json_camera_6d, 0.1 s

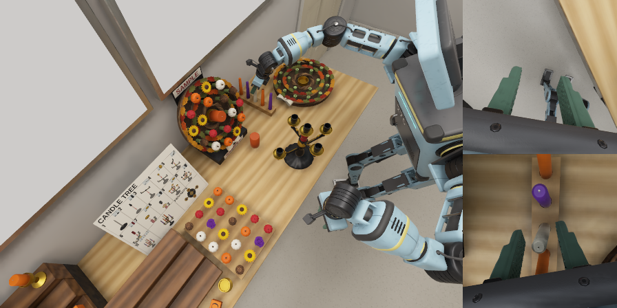R 124 -352 1280, -21 33 92, 41 -83 39, 39. L 313 217 805, 10 46 88, -13 -87 47, 44. Base. Camera 1113, -11 -46 -88
{"right": {"position": [0.124, -0.352, 1.280], "rotation": [-0.888, -0.459, -0.041, 0.409, -0.826, 0.388], "gripper": 0.039}, "left": {"position": [0.313, 0.217, 0.805], "rotation": [-0.986, 0.167, 0.029, -0.134, -0.872, 0.471], "gripper": 0.044}, "base": [0.000, 0.000, 0.000]}

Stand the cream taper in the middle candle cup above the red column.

{"right": {"position": [0.123, -0.352, 1.280], "rotation": [-0.888, -0.458, -0.041, 0.408, -0.826, 0.389], "gripper": 0.000}, "left": {"position": [0.313, 0.217, 0.805], "rotation": [-0.986, 0.167, 0.030, -0.133, -0.872, 0.471], "gripper": 0.045}, "base": [0.000, 0.000, 0.000]}
